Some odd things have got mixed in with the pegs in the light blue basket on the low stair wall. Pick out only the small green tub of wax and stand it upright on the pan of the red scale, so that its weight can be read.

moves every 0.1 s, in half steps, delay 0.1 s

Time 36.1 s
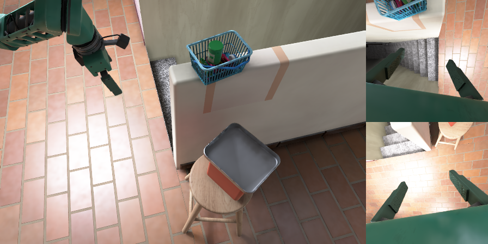C559 R451648376514597518535512407104e363625399 L492638470520595477402521504104e396620500

hold
B501499505
B504496519
B508493537
B512490553
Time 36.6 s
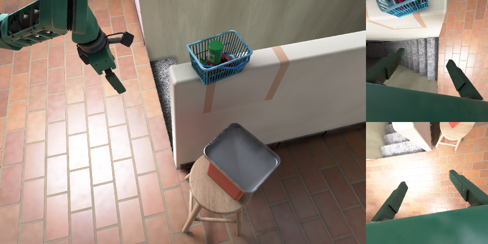C559 R457648380513597519540512409104e368625398 L492638476521595478402521499104e395620500

B515488563
B515488565
B514489560
B511491549
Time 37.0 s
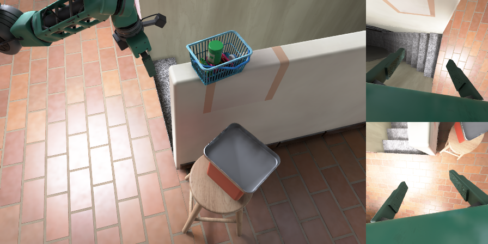C559 R476648396509597521556512418104e385625398 L493638497525595482404521481104e393620503

B507494532
B503497514
hold
hold
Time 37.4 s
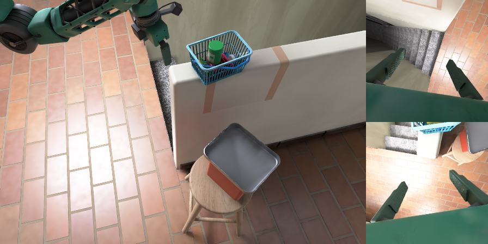C559 R481648402508597521561512422104e391625398 L493638504526595484406521475104e392620504

hold
hold
hold
R508500503500502500462
R518500509498504499500
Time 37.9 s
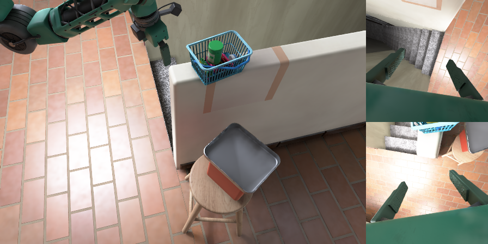C559 R481648402508597521561512421104e391625398 L493638503526595484405521475104e392620504

R530500516496514499500
R541500519492528501500
R548500523488542499500
R553500524485552496500e540514498
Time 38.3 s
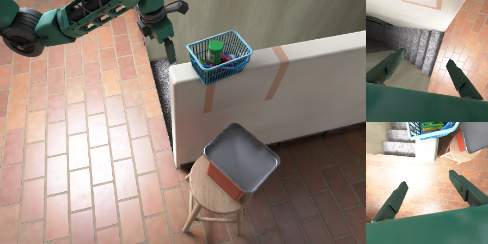C559 R488648405511598516549509413095e398628397 L493638503526595484405521475104e392620504

R554500522485558493500e538508500
R557500522486560492500e543512506 Le500500500
R557500522487562487500
R557500524488562486500
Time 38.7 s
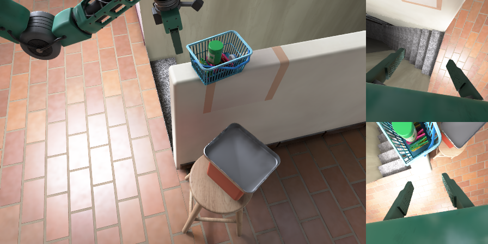C559 R500648410518598499508497400066e407631398 L493638503526595484405521475104e392620504

R555500523490562484500
R557500522490560480500
R557500522490560477500
R555500523493558477500
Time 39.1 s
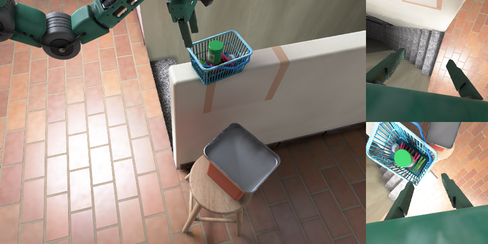C559 R512648415526595481464491407066e418633402 L493638503526595484405521475104e392620504

R557500524494556475500
R554502525495550473500
R550504524496536479500
R544506522498522486500
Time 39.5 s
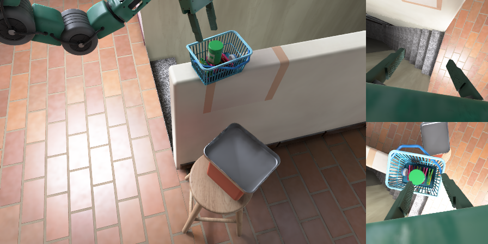C559 R524648420532588465430497428066e427634408 L493638503526595484406521475104e392620504

R530504516
R517504511500502497500
hold
hold
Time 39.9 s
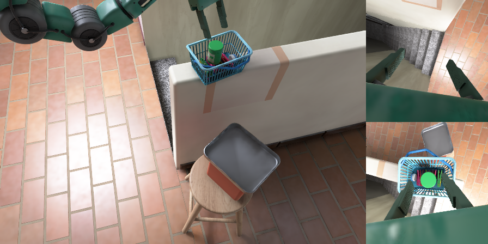C559 R529649423533587462425499433066e430633410 L493638503526595484405521475104e392620504

hold
R497506500
R495516503500496500500
R491534508500486500500
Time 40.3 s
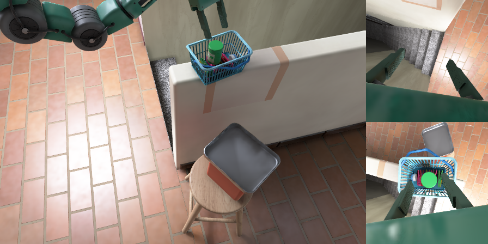C559 R529650423533586462426500433066e429634410 L493638503526595484405521475104e392620504

R490550510500478500500
R499566502500478500500
R511576493500482500500
R517568488501490498500
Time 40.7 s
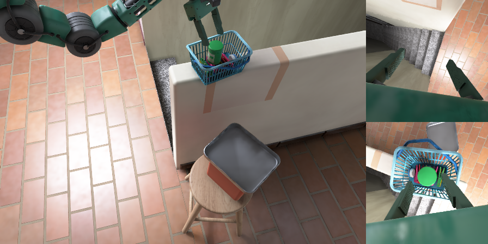C559 R528662424538587467436499423066e423640407 L492638503526595484405521475104e392620504

R517556488
R513540490
R511530493
R507518495
